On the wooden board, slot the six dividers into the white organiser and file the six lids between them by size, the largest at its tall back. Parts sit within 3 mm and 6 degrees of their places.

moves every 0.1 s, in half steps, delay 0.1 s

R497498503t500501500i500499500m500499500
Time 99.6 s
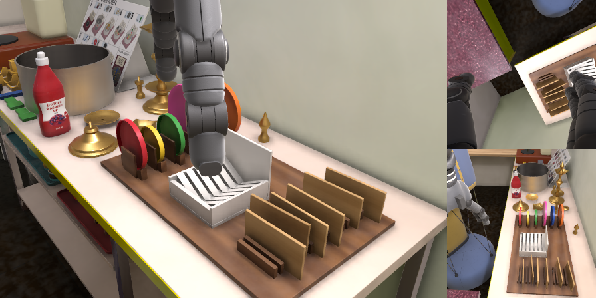C528 R493532334500600501483499599152t500408677i515590678m485590678e432428244

R500500508t500509500i500491500m500491500
R506506517t500512500i500488500m500488500
R517516532500496500500t500511499i500489499m500489499
R530530550500492500500t500499500i500501500m500501500
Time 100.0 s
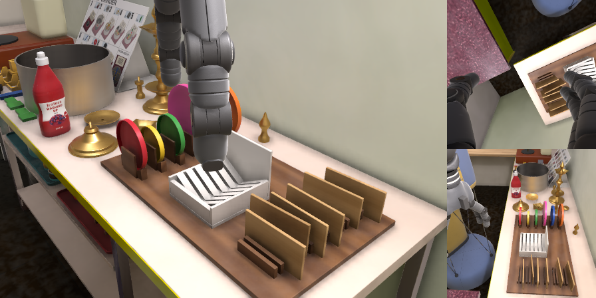C528 R494533336500600501483499598138t500419677i515579679m485579679e434428246

R538544565500484500500t500502501i500499501m500499501
R543554575500476500500t500501500i500498500m500498500e565506568
R543558575501468499500t500503499m500497499e564508570
R538558568501464499500t500501499i500501499m500501499
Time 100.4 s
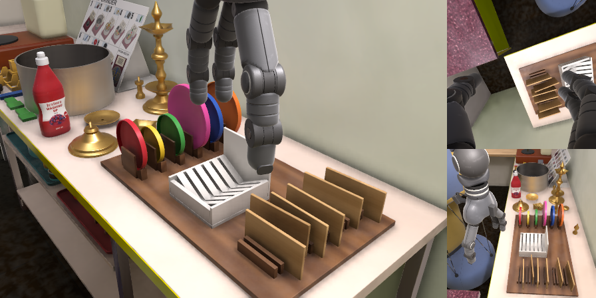C528 R503544350499600500469500595133t500421677i515577679m485577679e446428259

R533560558501462499500t500503500i500499500m500499500
R530560553501462499500t500502500i500499500e557548539
R527564547501462499500t500502501i500497501m500497501e558560532
R526572546501462499500t500499500i500501500m500500499
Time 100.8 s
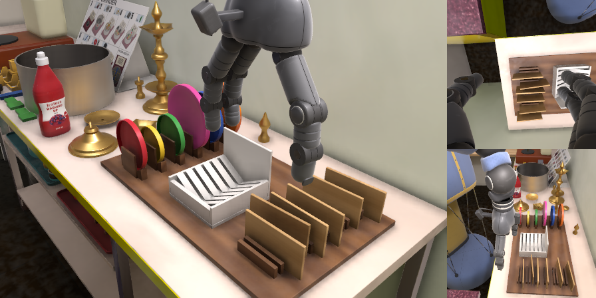C528 R511557363499600500444500583130t500423677i515576678m485576678e459433272

R524582544500466497500t500503500i500498500m500498500
R520592540500474497500t500506501i500496501m500496501
R514594529501486499500t500499500i500500499m500501500e546570524
R508588518e541584503
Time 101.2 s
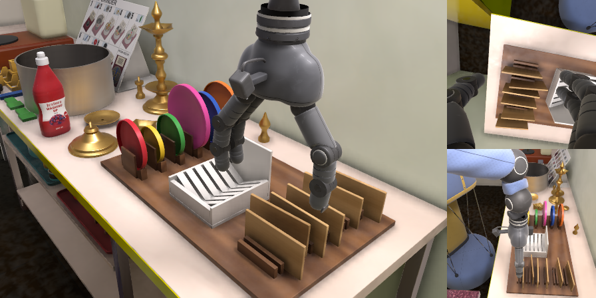C528 R516576371499600499427500568124t500427677i515573679m485573679e470443282

R503568508t500496499m500502499
R500542503
R497520503
hold
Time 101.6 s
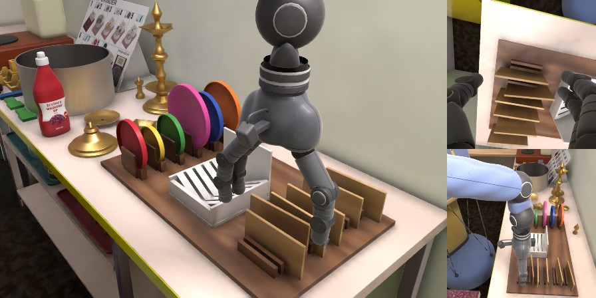C528 R518590373499600500426500568130t500423677i515575678m485575678e477456284

hold
hold
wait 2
R496494502
hold
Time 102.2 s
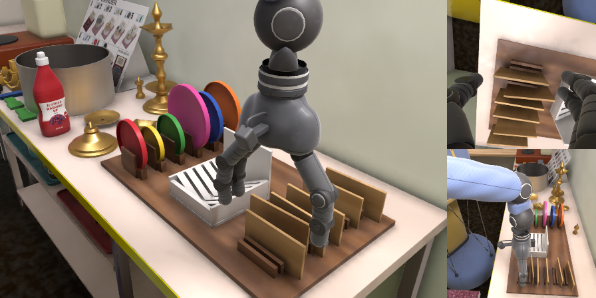C528 R518590373500600500426500568130t500423677i515575678m485575678e477457284

hold
hold
R500508503
R500520506t500503500i500498500m500499500
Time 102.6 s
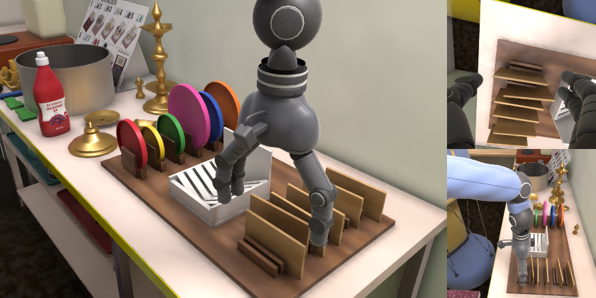C528 R517590373500600500426500568130t500423677i515575678m485575678e477456284

R499532504t500502500m500498500
R499540501t500505500i500495500m500495500
R499534501t500511500i500488500m500488500
R499520501i500487500m500487500
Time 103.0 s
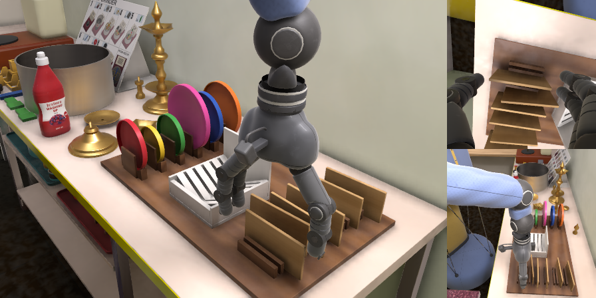C528 R518597373500600500426500568125t500426677i515573678m485573678e479461285

R496508502t500508500i500494500m500494500
Rt500495500m500498500
Rt500499501i500499501m500496501
Rt500503501i500496501m500493501
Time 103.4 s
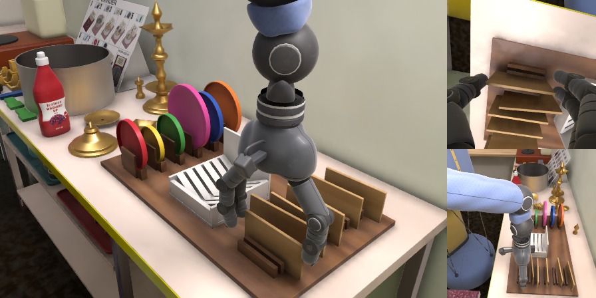C528 R517600373500600500426500568111t500431676i515563678m485567677e480463285

R500496500t500507501i500494501m500492501
R499486501m500493501
R499474501t500509501i500494500m500489501e494484497
R497452506t500509500i500495499e490472499
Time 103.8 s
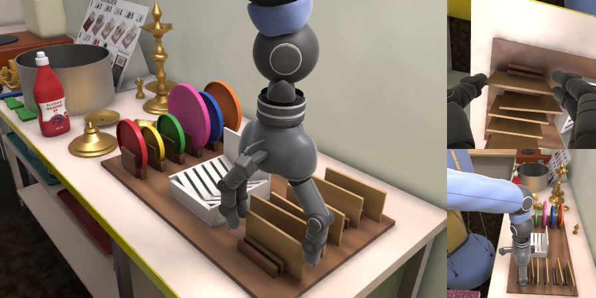C528 R518599373500600500426500568108t500431677i515558679m485565678e480463285

R495432512t500509500i500496499m500488500e487466499
R490426534m500487500e492464517
R484432561e502466540
R479448584499500499500e509472560
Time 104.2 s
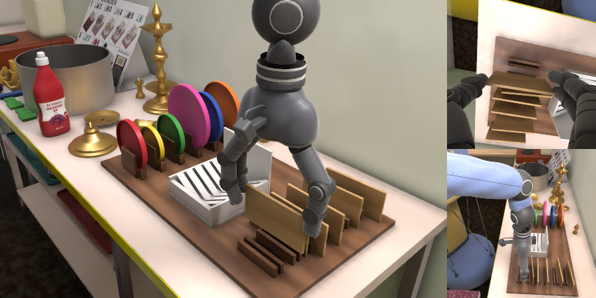C528 R517587376500600500426500568105t500432677i515553678m485566678e477455286

R477466596m500488501e517486573
R476484600500502500500t500507501m500489501e520498578
R476494600i500501501e522504580
R473504600500502500500t500506500i500501500m500490500e522510583
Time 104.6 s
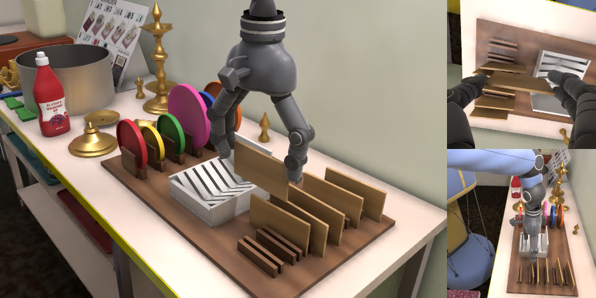C528 R512579396501600500427501568105t500432677i515553678m485566678e480450301

R474510599i500501500e520516584
R478520586e518522574
R483524569t500506501e516526559
R488524543i500501500m500491501e514526535
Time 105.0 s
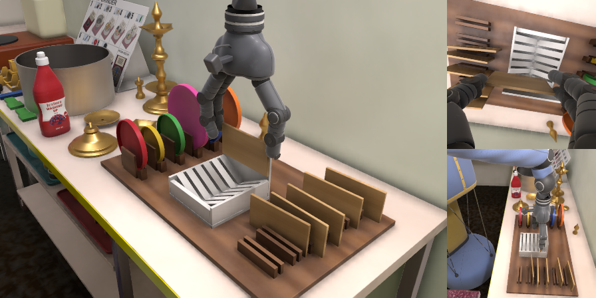C528 R508582416500600499428501569106t500431676i515554678m485565677e484452320

R494520519t500505501e509520514
R497510506e506514503
Rt500507501m500490501e501504499
Rt500508501i500499500m500489501
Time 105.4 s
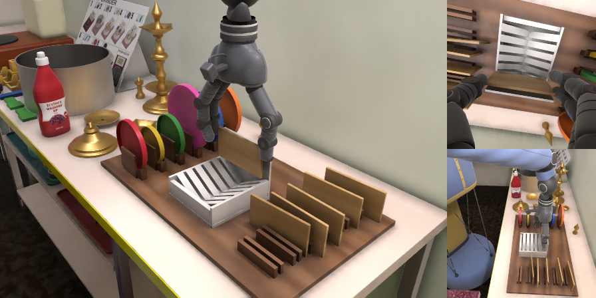C528 R506587422500600500428500569106t500431676i515554678m485565678e486456325

Rt500509501i500498500
R496498502500502500500m500488500
R496500504
R495500506
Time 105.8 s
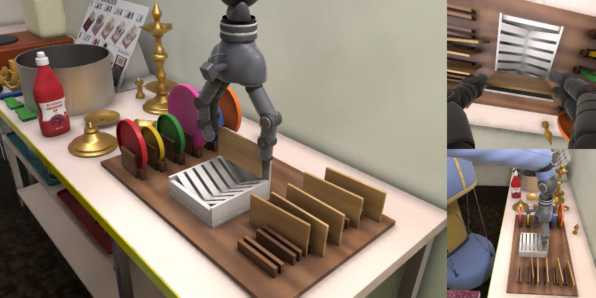C528 R506587422500600500428500569105t500432677i515553678m485566678e486455325

R496502504
R497502503t500507501i500501500m500490501
R499504501t500506501
R497502500
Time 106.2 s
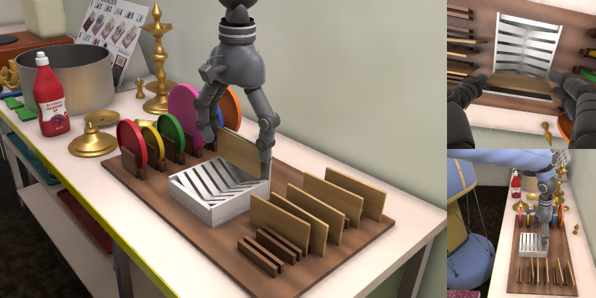C528 R506588423500600500428500569105t500432677i515553678m485565678e486456326

R497502500i500501500
R499504501
R499506501
R497508503t500507500m500489500
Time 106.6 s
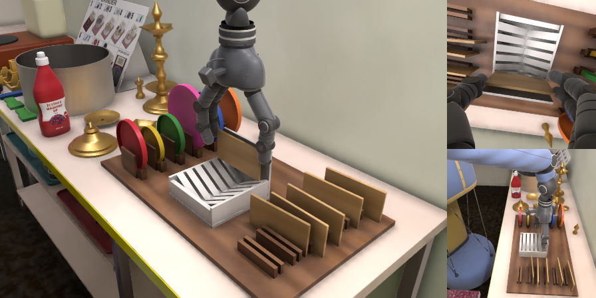C528 R506589423500600500428500569106t500431677i515554678m485565678e486457326

R496512502t500508500i500499500
R497520500
R497524500m500490501
R499524501t500507501i500501500
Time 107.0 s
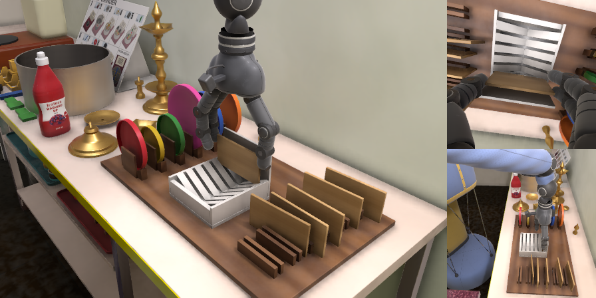C528 R505592423500600500428500569105t500431676i515553678m485565677e487459326

R499518501t500506501m500491501
R499514501t500504501m500493501
R496510502t500501500m500498500
R496506502t500499500m500501500
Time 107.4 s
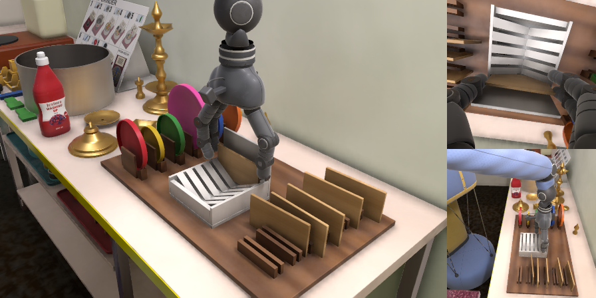C528 R506597423500600500428500570106t500431677i515554678m485566678e488462327

Rt500498500i500502500m500502500
R499498501t500497500i500503500m500503500
Rt500496500i500505500m500504500
Rt500491500i500519500m500511500
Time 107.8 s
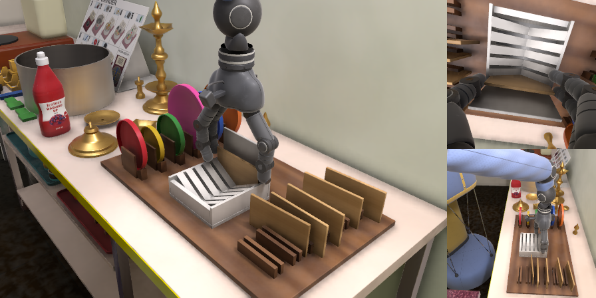C528 R505598423500600500428500570110t500428676i515555678m485568678e489463327

Rt500495500i500518500m500508500
R499494501t500498500m500503500
R499486501t500502500
R500472497i500502500e494484495
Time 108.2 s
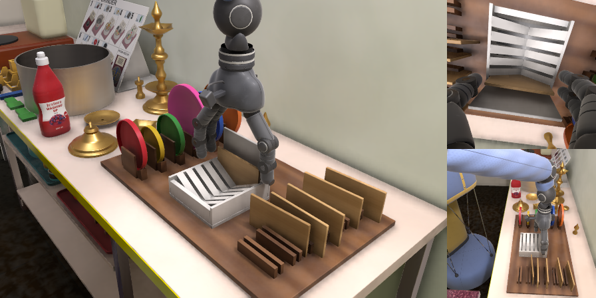C528 R506598423500600500428500569130t500422677i515573678m485576678e488463327

R502456486e489472482
R510448468e487468464
R522452444500498500500e486472444
R530464424500494500500e486480430
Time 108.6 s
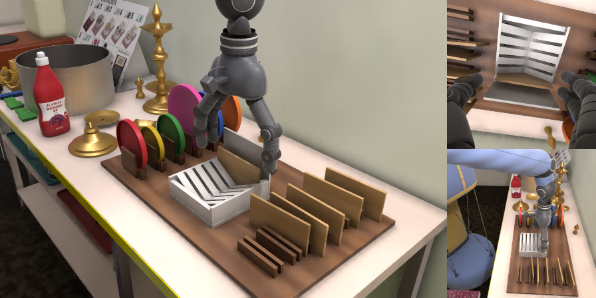C528 R507590419501600500428500570129t500423676i515575678m485575678e486457323

R533476414500492500500e484488426
R533488411499492501500e486496430
R535498409499494501500e487502431
R532506418500494500500e489508438
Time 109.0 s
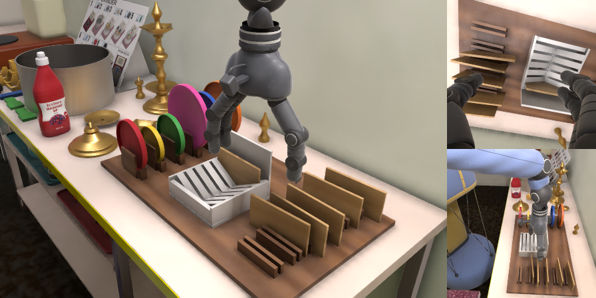C528 R514585401500600501424500566129t500423676i515575678m485575678e483453307

R526518431e492514452
R518522451499498499500e499518469
R510520474
R502516491
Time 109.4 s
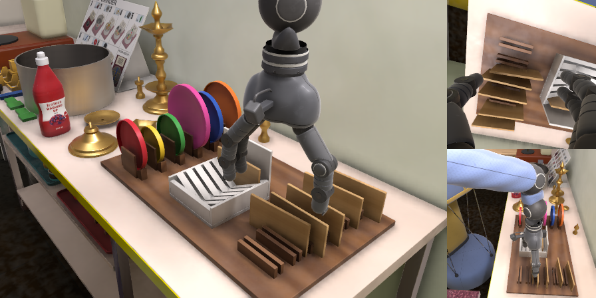C528 R520588386500600501422499563129t500423676i515575678m485575678e481455295

R499508499
hold
hold
hold
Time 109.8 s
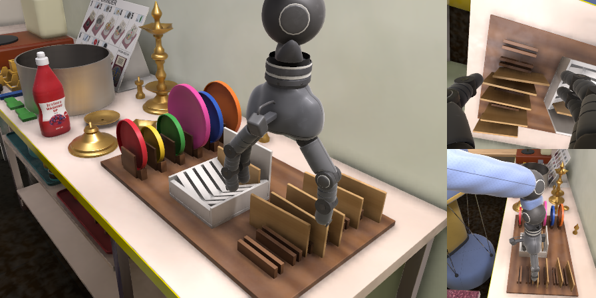C528 R521591384500600500423500563129t500423676i515575678m485575678e481457295

R497506503
R497516503t500502500i500498500m500498500
R499530501t500503501m500497501
R499536501t500503500i500497500m500496500
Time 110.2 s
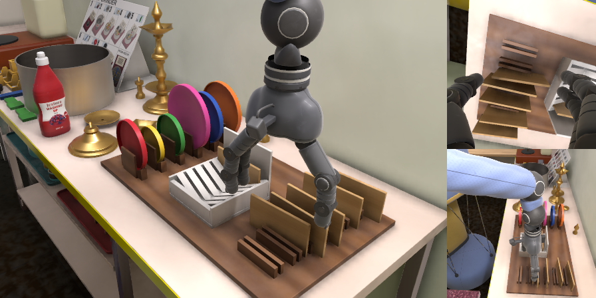C528 R521593384500600500423500563128t500424676i515575678m485575678e482458295

R497530503t500510500i500490500m500489500
R499518501t500510500i500488500m500489500
Rt500508500i500489500m500495500
R497500500t500494500i500495500m500501500
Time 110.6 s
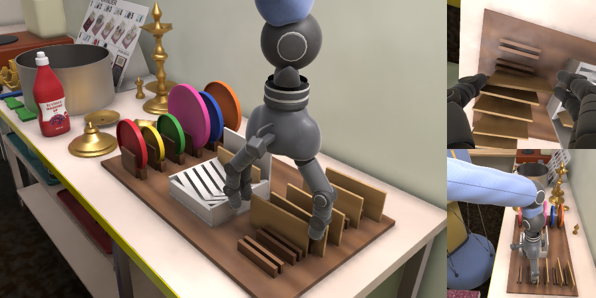C528 R521600385500600500423500563112t500432677i515566678m485567678e483462296

Rt500497500i500501500m500497500
Rt500501501i500499500m500494501
Rt500510501i500494500m500489501
R497494503i500493500
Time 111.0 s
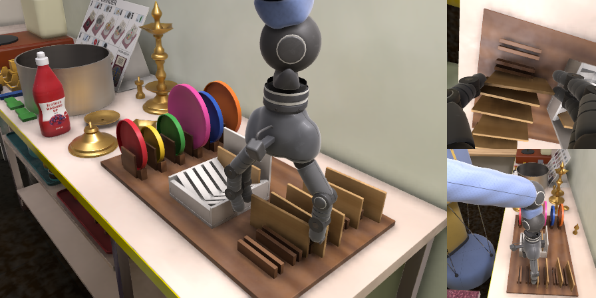C528 R521600385500600500423500563112t500429677i515562678m485566678e483463296

R497482503t500510500i500494500m500490500e497490503
R497466503i500496500m500488500
R494442503
R483426512
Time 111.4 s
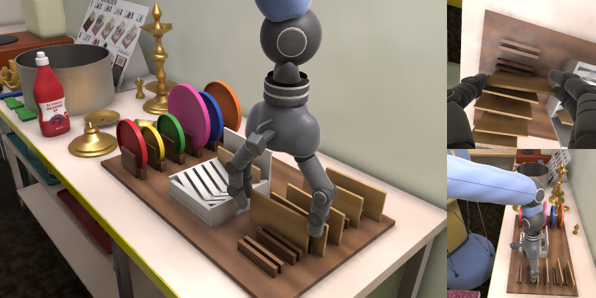C528 R521597385500600500423500563105t500432677i515554678m485566678e483460296

R466422531e486458512
R451432553499504501500e493462531
R442456574499508501500e503478549
R444480587499508501500e512494563
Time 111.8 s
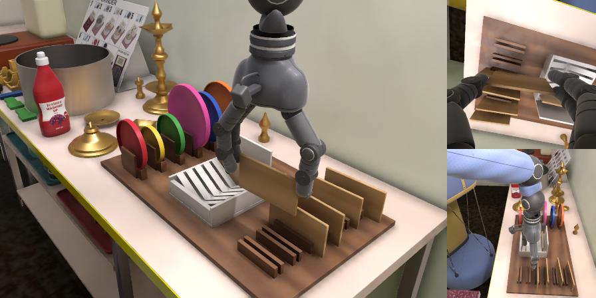C528 R514582391500600500423500564105t500432677i515553678m485566678e479451298

R448500594500508500500e518506574
R458512592500508500500e520514578
R469522583
R481526564500502500500
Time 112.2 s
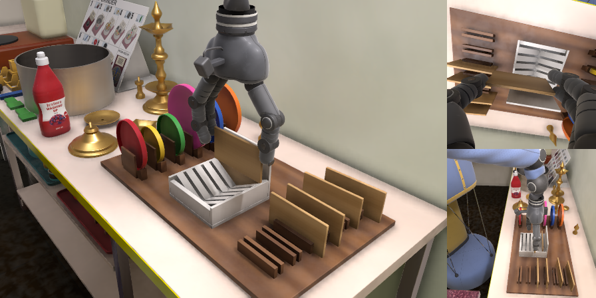C528 R504581410500600500428500569105t500432677i515553678m485566678e482450313

R490524537
R495516517
R497508506
hold
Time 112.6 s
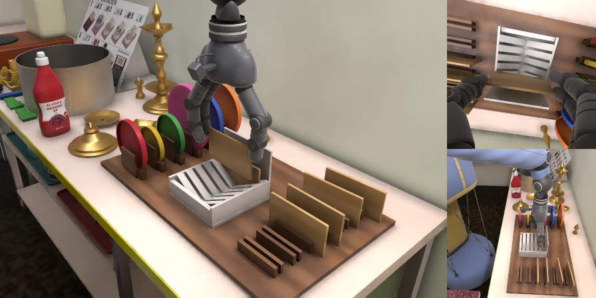C528 R502586419500600499428501570105t500432677i515553678m485566678e485454322

hold
hold
R499500499
R499504499
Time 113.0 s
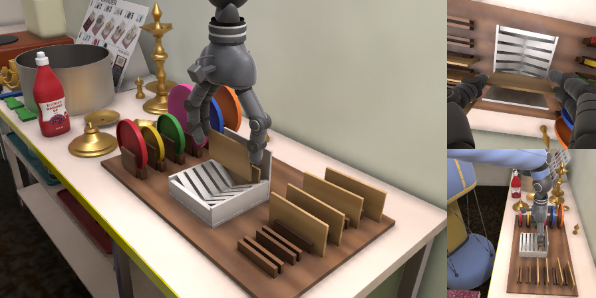C528 R502587420500600500428500569105t500432677i515553678m485566678e485455323

R500506500
R499504501
R499504501
R499504501
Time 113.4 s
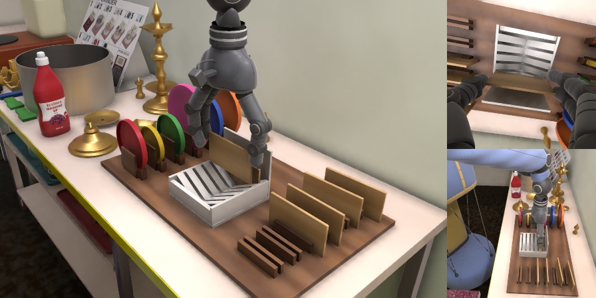C528 R502588419500600500428500570105t500432677i515553678m485566678e486456322

R499504501
R499506501
R497514500
R497520500
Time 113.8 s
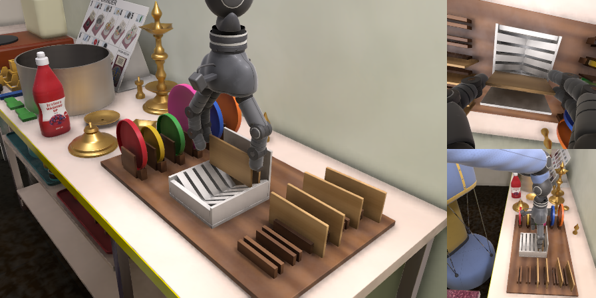C528 R502590419500600500428500570105t500432677i515553678m485566678e486457323

R497524500e506514503
R499524501
R497518503
R497514503t500506501m500490501
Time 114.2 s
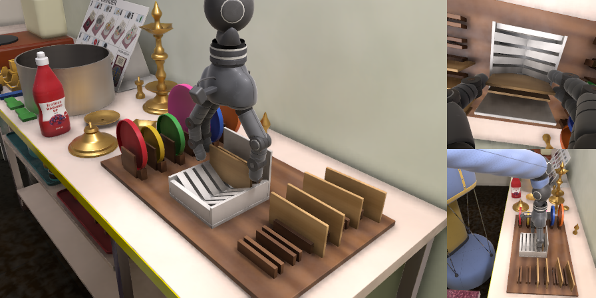C528 R502596419500600500428500570105t500432677i515553678m485566678e487460324

R499508501t500502500m500497500
R499504501t500499500i500501500m500501500
Rt500498500i500503500m500502500
R496500502t500497500i500504500m500503500
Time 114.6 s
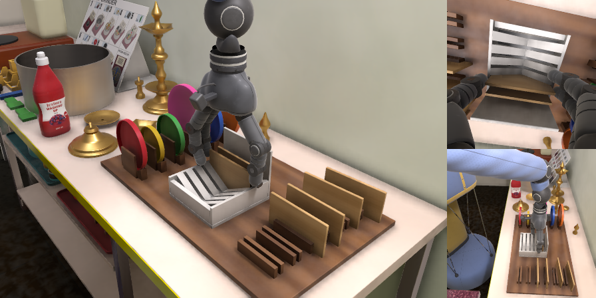C528 R502598419500600500428500570107t500431677i515554678m485567677e488462324

Rt500496500i500505500m500504500
R499498501t500490500i500519500m500511500
Rt500494500i500518500m500507500
R499494501t500498500m500502500
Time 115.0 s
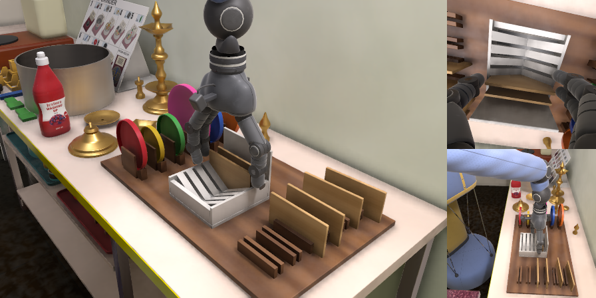C528 R502598419500600500428500570125t500423677i515567679m485575678e488462324

R497484500
R500470497
R508454488
R520446472e487470467
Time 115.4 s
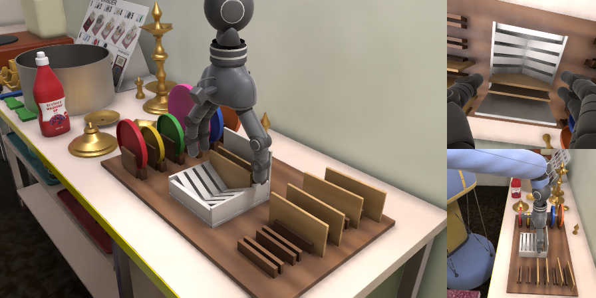C528 R502594419500600500428500569129t500423677i515574678m485575678e487460323

R538448450e484470450
R551460433e485480443
R556478424e488494440
R559492424e491502442
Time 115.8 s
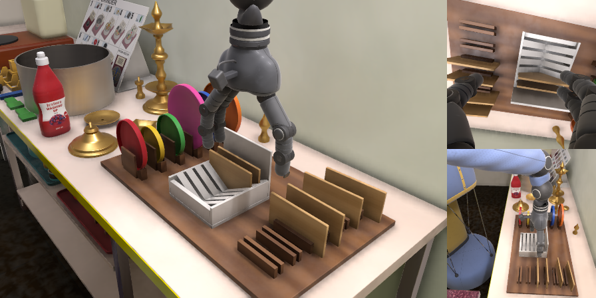C528 R511585407500600500428500569129t500423677i515575678m485575678e484454313

R559504424500500500500e494510448
R555512429e495512455
R546520439
R534522455
